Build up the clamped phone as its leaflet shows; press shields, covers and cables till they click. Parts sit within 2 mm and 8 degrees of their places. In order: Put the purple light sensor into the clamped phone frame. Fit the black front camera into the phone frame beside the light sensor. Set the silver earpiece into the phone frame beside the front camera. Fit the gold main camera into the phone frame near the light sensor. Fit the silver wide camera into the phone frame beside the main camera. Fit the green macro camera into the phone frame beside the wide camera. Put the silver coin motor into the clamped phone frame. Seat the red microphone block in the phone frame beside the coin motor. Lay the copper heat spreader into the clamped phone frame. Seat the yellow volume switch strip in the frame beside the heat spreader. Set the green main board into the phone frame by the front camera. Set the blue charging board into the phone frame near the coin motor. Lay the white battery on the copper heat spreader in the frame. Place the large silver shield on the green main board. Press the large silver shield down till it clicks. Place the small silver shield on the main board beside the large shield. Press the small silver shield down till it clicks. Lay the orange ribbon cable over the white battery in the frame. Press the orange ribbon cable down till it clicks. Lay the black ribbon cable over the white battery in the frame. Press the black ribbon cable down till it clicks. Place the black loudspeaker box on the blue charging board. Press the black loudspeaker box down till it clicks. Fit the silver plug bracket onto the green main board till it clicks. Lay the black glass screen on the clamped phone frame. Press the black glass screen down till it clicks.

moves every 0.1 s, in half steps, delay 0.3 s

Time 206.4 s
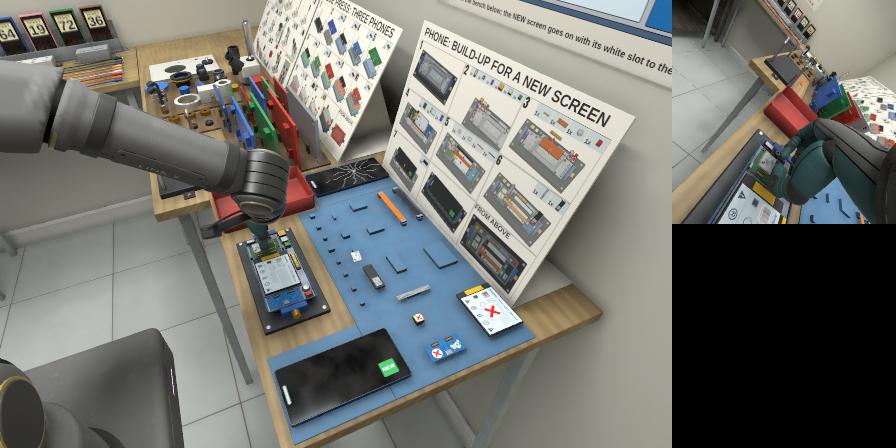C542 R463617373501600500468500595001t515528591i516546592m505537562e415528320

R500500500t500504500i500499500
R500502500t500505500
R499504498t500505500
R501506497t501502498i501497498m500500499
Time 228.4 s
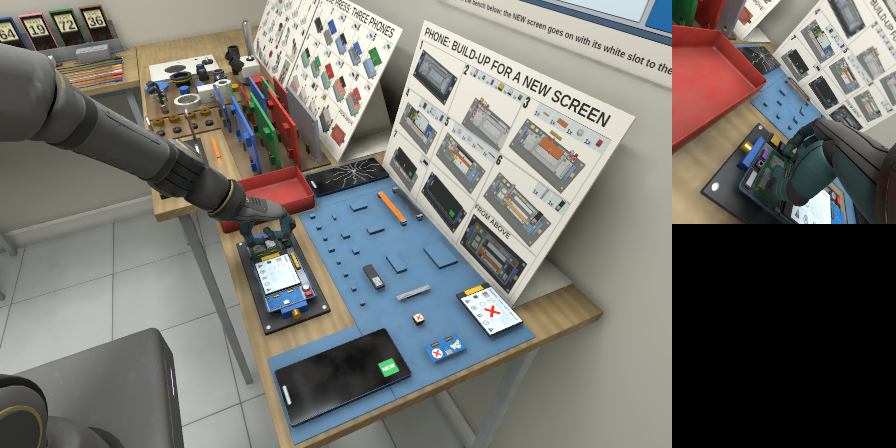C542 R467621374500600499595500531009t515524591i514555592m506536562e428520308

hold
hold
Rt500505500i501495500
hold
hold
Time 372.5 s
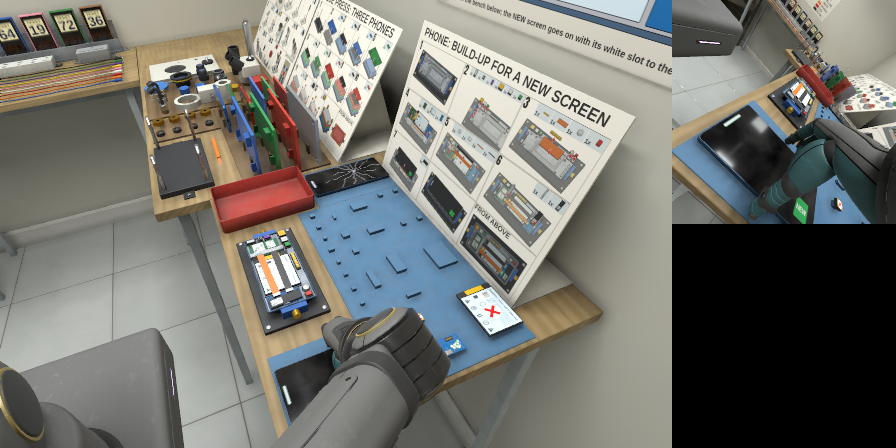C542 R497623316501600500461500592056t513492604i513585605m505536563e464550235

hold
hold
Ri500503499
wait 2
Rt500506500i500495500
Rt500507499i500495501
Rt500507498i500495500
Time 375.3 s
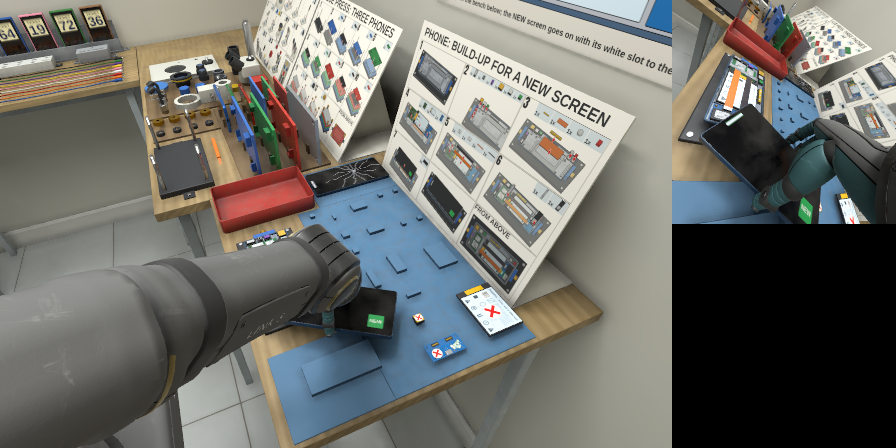C542 R493615340499600498532502595050t513497605i513583606m505537553e455523261

R487500513502518499500
R489500512500514500500
R489500512500514500500
R489500512498514501500
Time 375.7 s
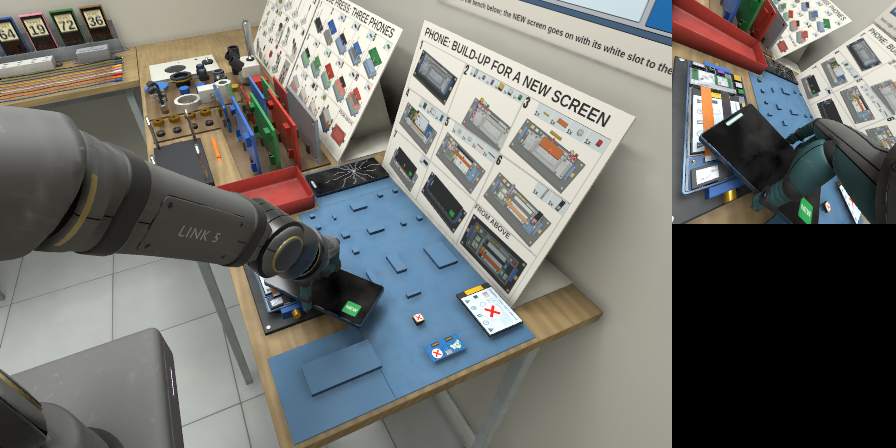C542 R489615347500600500553500585050t513497605i513583606m505537553e444515276

R487500513500516500500
R486502511498516501500
R487500513500516500500
R487498513500514500500t502517501i499482502
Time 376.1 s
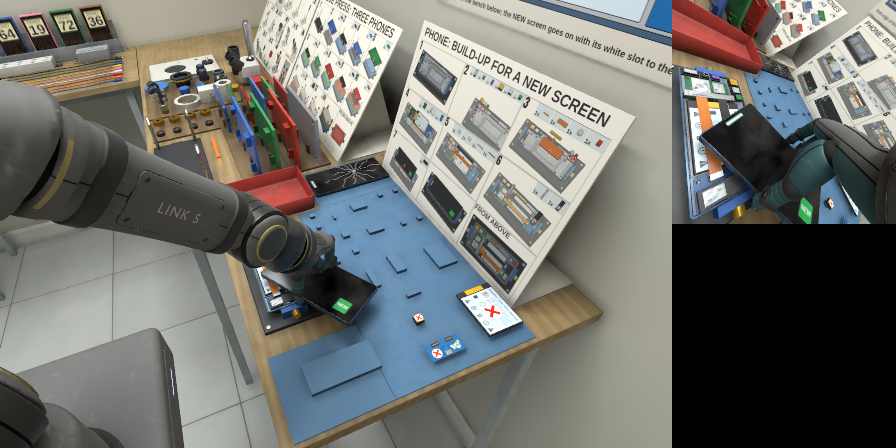C542 R487616349500600499560501580050t513497605i513583606m505537553e439514283

R486496511500514500500
R488496510499514498500
R488496510499514498500
R486498511501516497500
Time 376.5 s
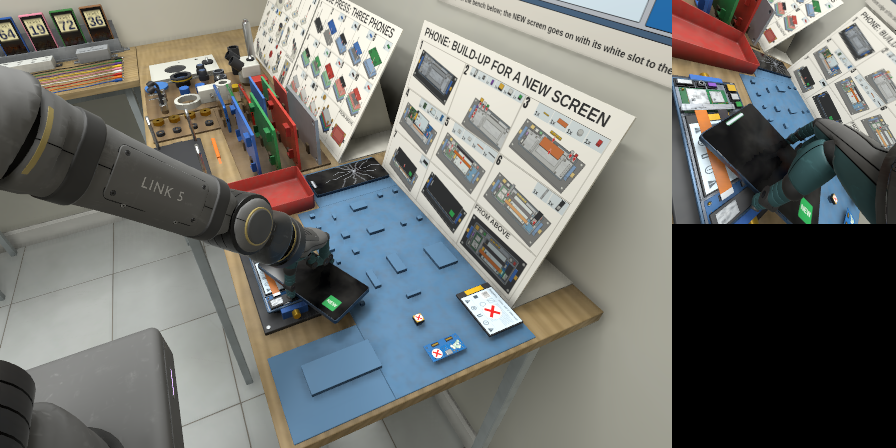C542 R485616352499600499567501574050t514497605i512583606m505537553e434513288

R486498511502516499500
R485498510502516499500t499518501i502483502
R486498511500514500500
R486498511500514500500
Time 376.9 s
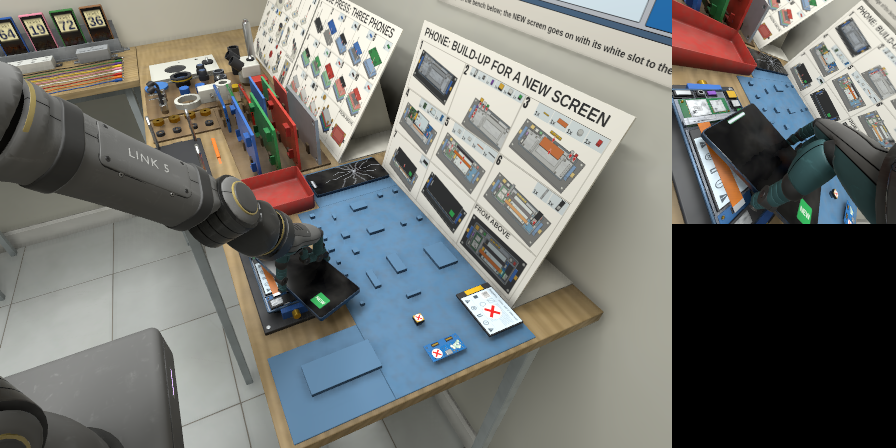C542 R482615354500600499573501568051t514497605i511582606m505537553e430513290

R486500511500514500500
R485500510500514500500
R475498516500524500500
R458498527500538500500
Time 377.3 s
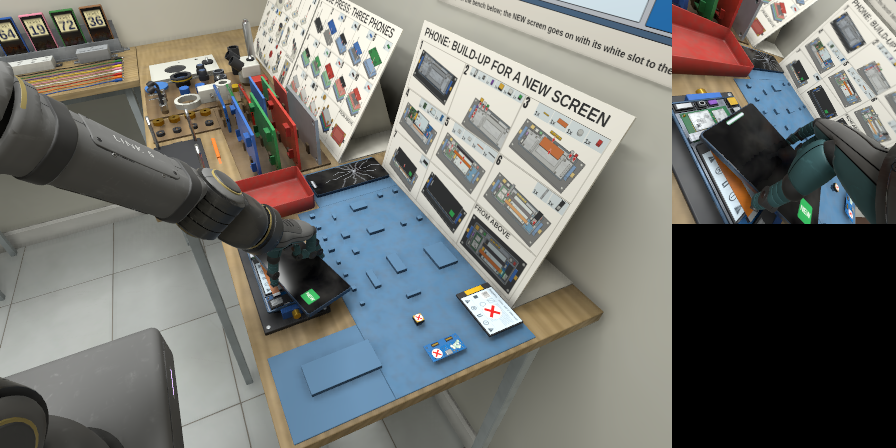C542 R479615356500600499579500561050t513497605i512582606m505537553e429513291

R452498529500542500500
R462500522500532500500
R480500510
R493500504500506500500
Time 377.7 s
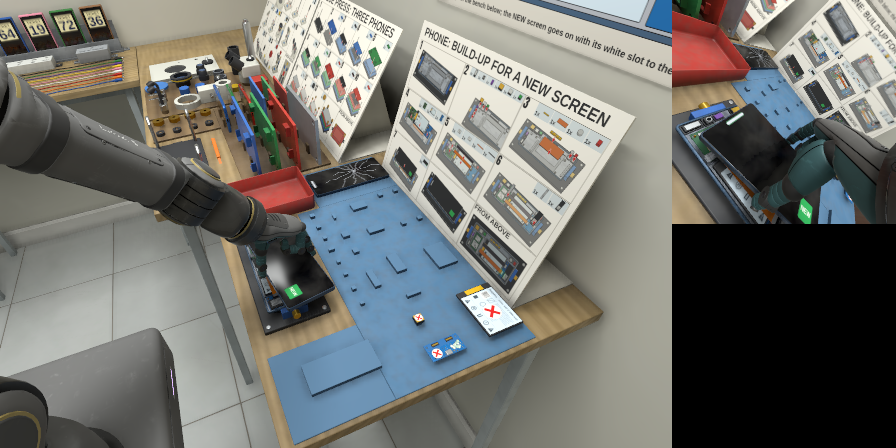C542 R473615360500600499589500545050t513497605i512582606m505537553e428514294

hold
hold
hold
hold
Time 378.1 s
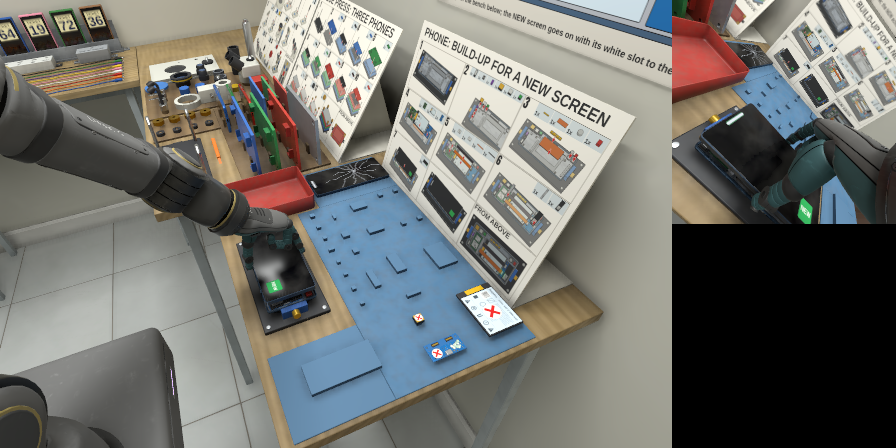C542 R470615361500600499592500538050t513497605i512582606m505537553e427514295

hold
R502504496
R502508496
R502514496498498501500
R502516499
R502514499
R502510499
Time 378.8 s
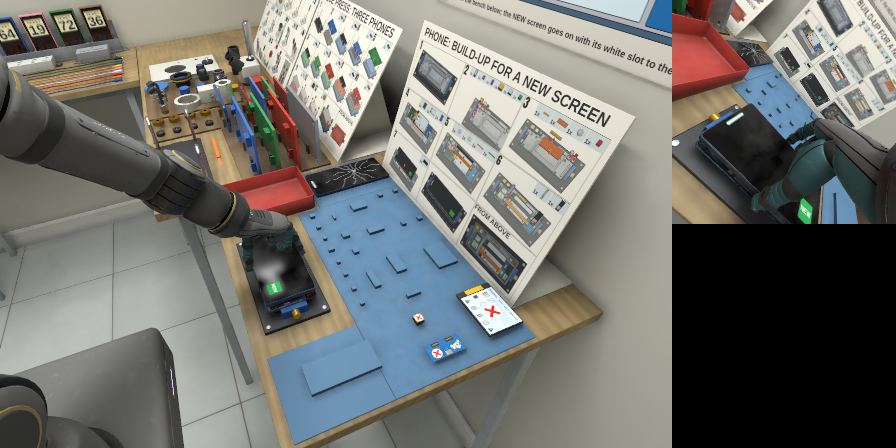C542 R471617361500600499592501539050t513497605i512582606m505537553e427515296

hold
hold
hold
hold
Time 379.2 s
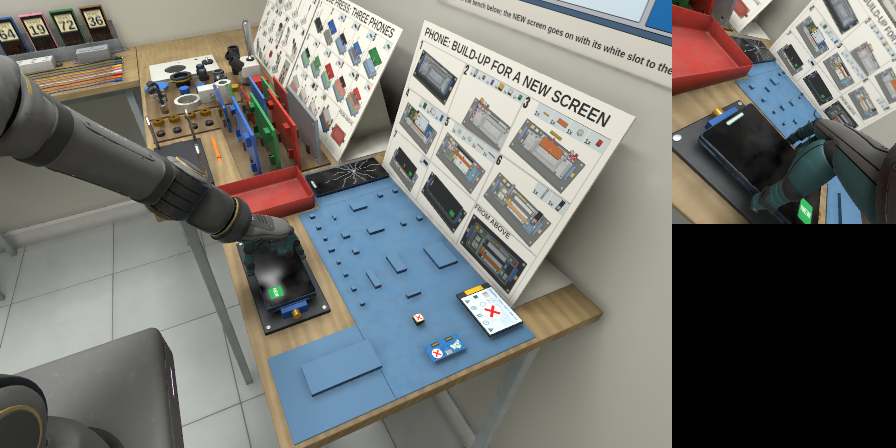C542 R471619361500600499592501539050t513497605i512582606m505537553e428515298

hold
Rt499518501
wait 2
Rt500509501i501492501
Rt501500500i500499500
Rt501499500i500501500
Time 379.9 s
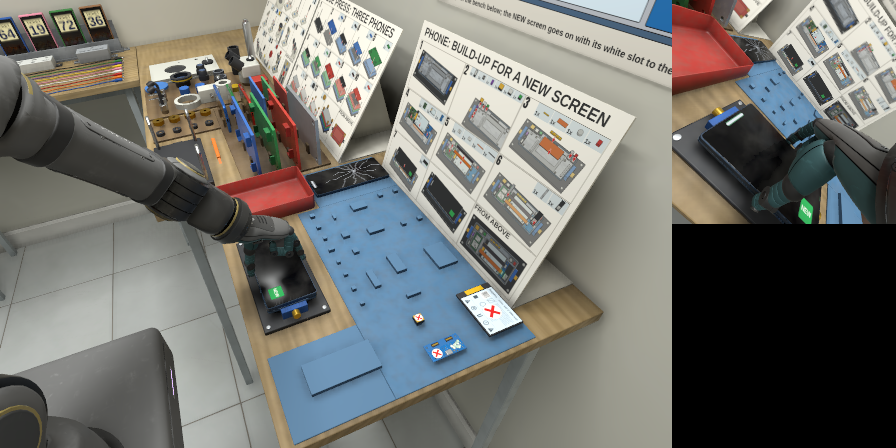C542 R471619361500600499592501539050t512497605i513582606m505537553e427515298

Rt501498500i500501500
Rt500498500i500501500
Rt500498500i500502500
hold
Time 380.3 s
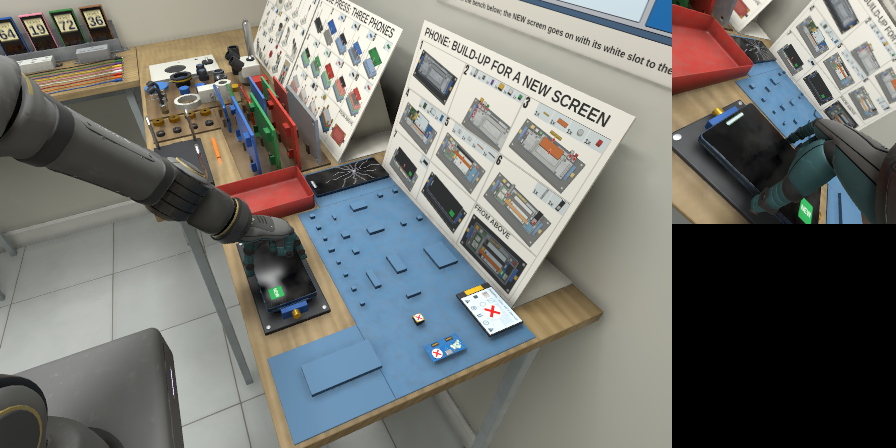C542 R471619361500600499592501539054t513494604i513585605m505537553e428515298

Rt500498500m500500501
Rm500499504
hold
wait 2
Ri500502499
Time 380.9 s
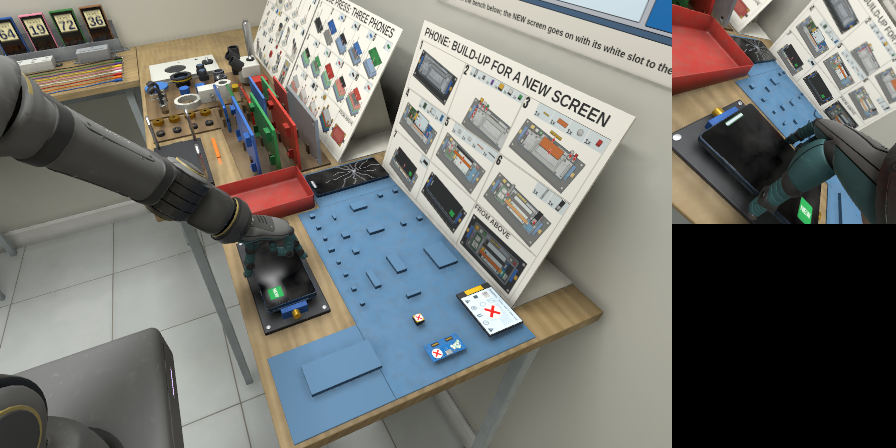C542 R471619361500600499592501539057t513491604i513585605m505537555e428515298

hold
hold
Ri500503499
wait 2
Ri500502499
Ri500501500m500500501
Rm500500502
Rm500500502
Rm500500503
Rm500500503
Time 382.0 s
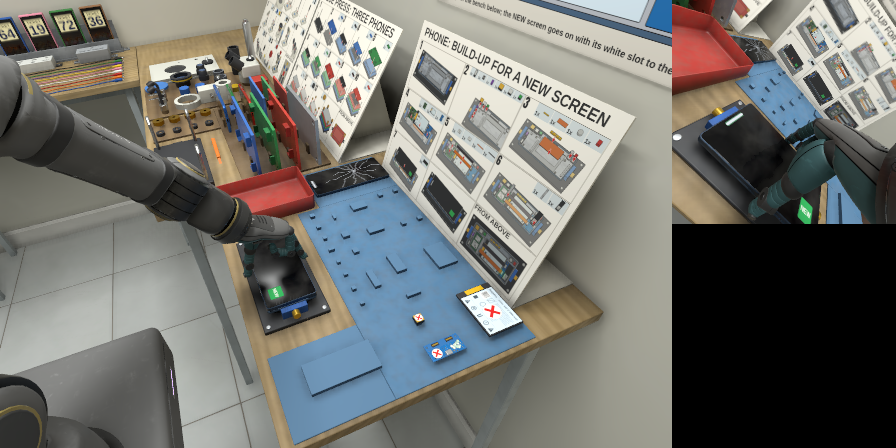C542 R471619361500600499592501539057t513491604i513586605m505536558e428515298

Rm500500503
hold
Ri500501500
Rm500500501
hold
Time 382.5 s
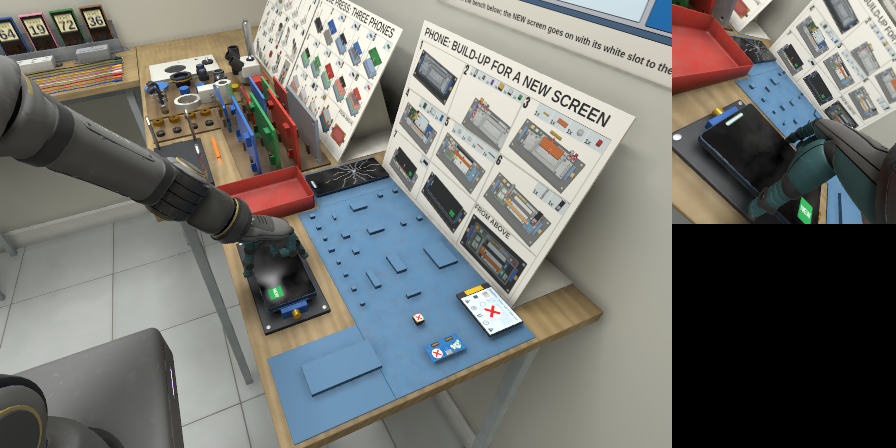C542 R471619361500600499592501539058t513491604i513587605m505536562e427515298

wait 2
R502496499
R502490499
R502482499
R502480499503500501500
R504484500
R504490500
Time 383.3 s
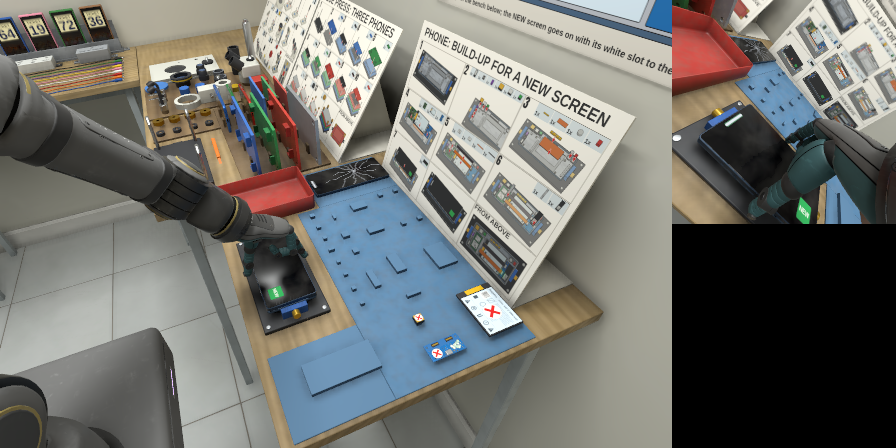C542 R471617361500600499592501539057t513491604i513587605m505536562e427515297

hold
hold
hold
hold
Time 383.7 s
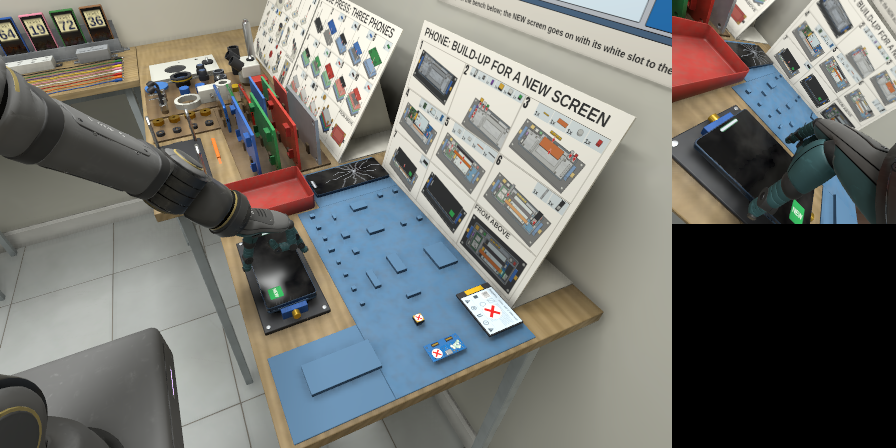C542 R471615361500600500592501539057t513491604i513587605m505536562e427514295

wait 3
R506500501
R511500502
R525502510
R539502515e502508525
R548504519
R548504519
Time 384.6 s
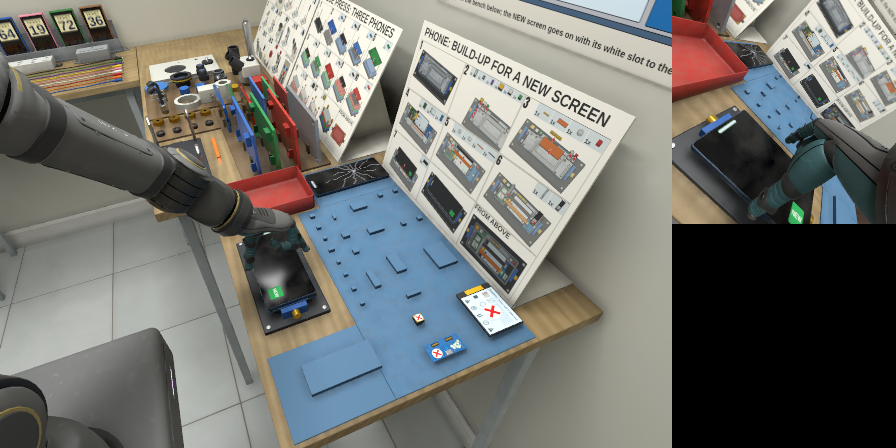C542 R472615362499600500592501539057t513491604i513587605m505536562e428515296

R538502514
R525502510
R512504504
R506512501
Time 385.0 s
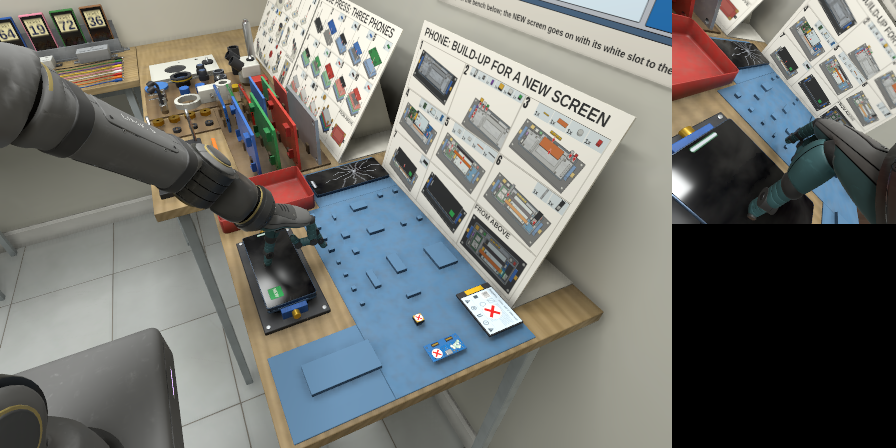C542 R480616365499600499592501539057t513491604i513587605m505536562e429517301

R502520499
R502526499
R501530497
R501534497t500503501
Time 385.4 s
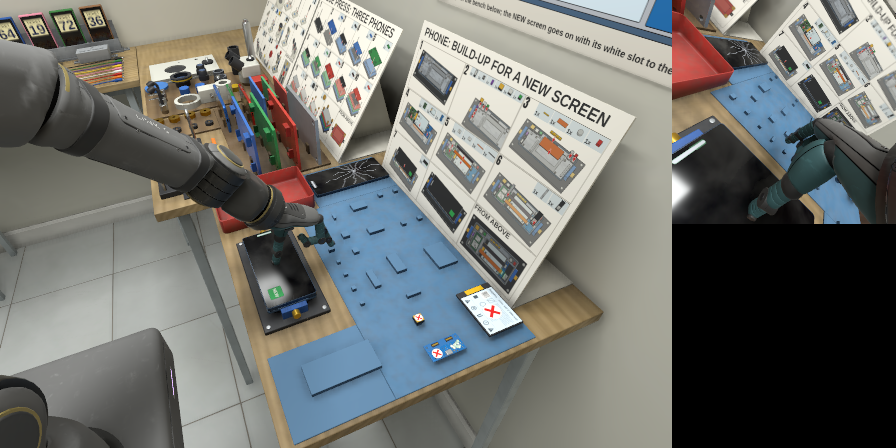C542 R482617366499600500592501539059t513490603i513587605m505536562e430517303

hold
Rt501506502
Rt503508503
Rt503510504
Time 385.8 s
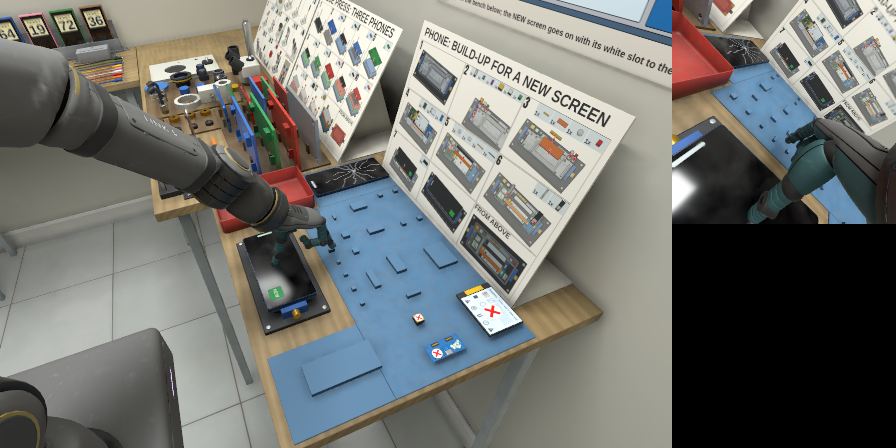C542 R483619366495600502593504537063t511485602i513587605m505536562e431518304

Rt504511504
Rt504512504
Rt505514505
R494524494
R494506494t505515505
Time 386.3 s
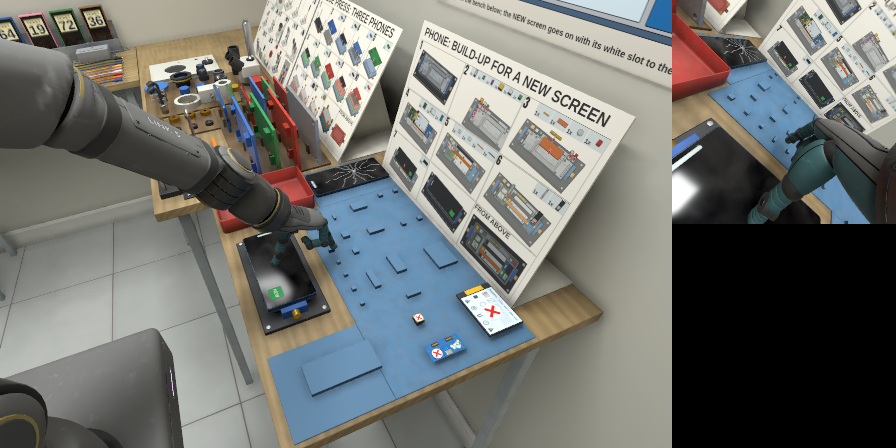C542 R482619366495600502593504537063t511486602i513587605m505536562e431518304

R494488494t506516505
R496478498t505515504
R499472498t504511503
R487464492
R469456482t498494499
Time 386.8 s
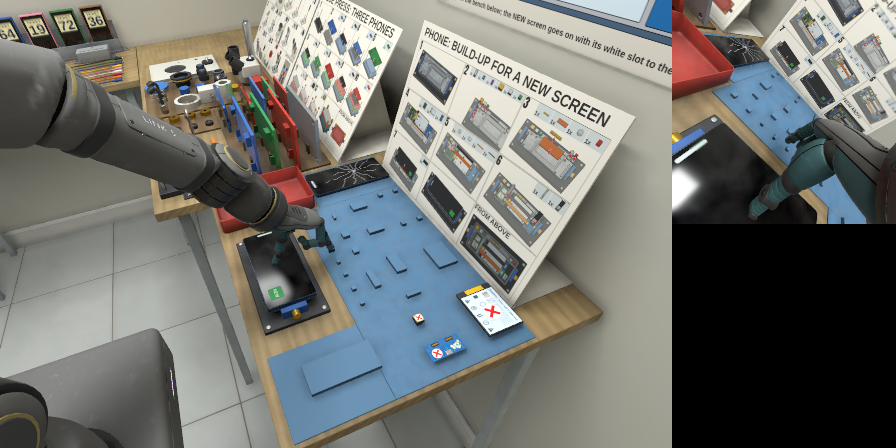C542 R481617365496600499592504540052t515496605i513587605m505536562e430517302

R453452471t497490498
R443456468t497490498
R453468471t498494498
R468480480
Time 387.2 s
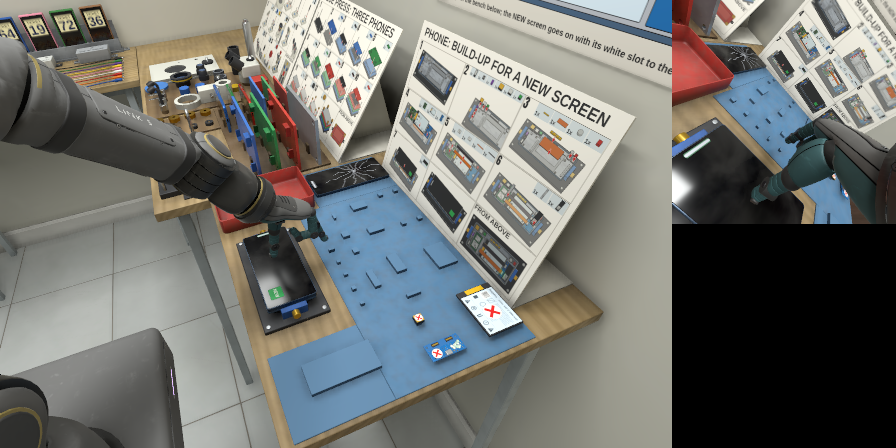C542 R476609362500600500592500539053t514496605i513587605m505536562e428514295

hold
R495498496
hold
hold
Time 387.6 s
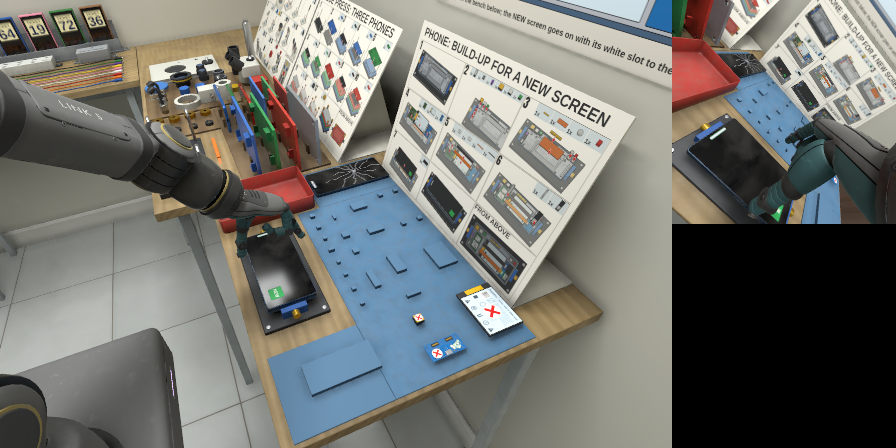C542 R470606359500600500592500539057t513492604i513587605m505536562e426513286

hold
hold
hold
hold
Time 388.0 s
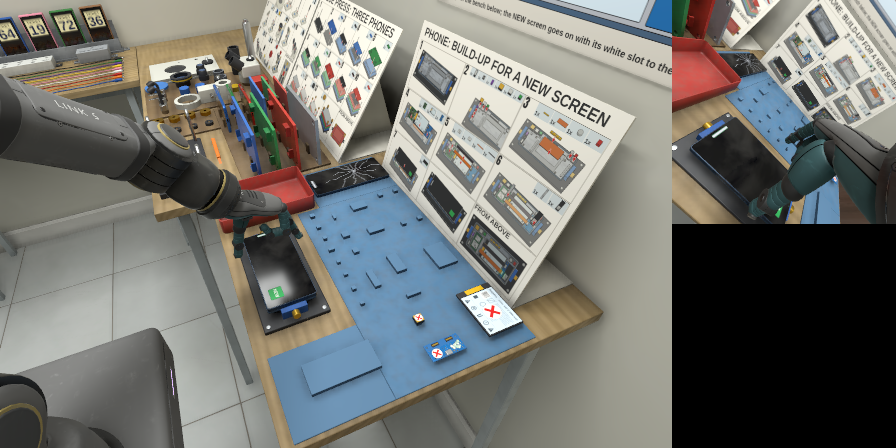C542 R470606359500600500592501539057t513492604i513587605m505536562e426513286

hold
hold
hold
hold
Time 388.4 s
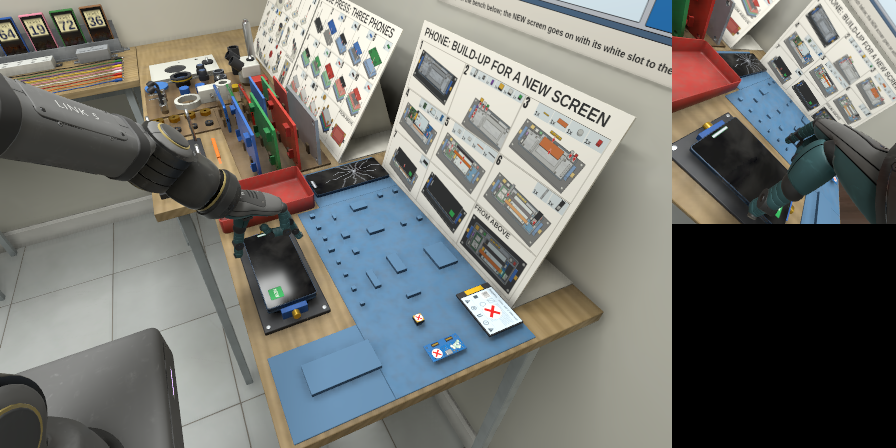C542 R470606359500600500592501539057t513492604i513587605m505536562e426513286

done
